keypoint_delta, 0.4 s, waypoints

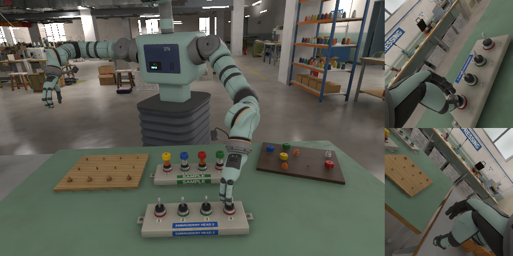R -590 254 959, -1 100 0, -8 0 -100, 50, tips 12 8 105, 20 71 106, 5 70 106. L 78 390 487, 0 100 1, 33 0 94, 14, tips 13 -25 104, 20 -50 105, 5 -54 105. Base. Camera 457, -1 37 93, 100 3 0

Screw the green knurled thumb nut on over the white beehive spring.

R500500501499501503498500494t500500500i500500500m500500500 L521456527509501528490500470t500516500i500482500m500484500 B500500499
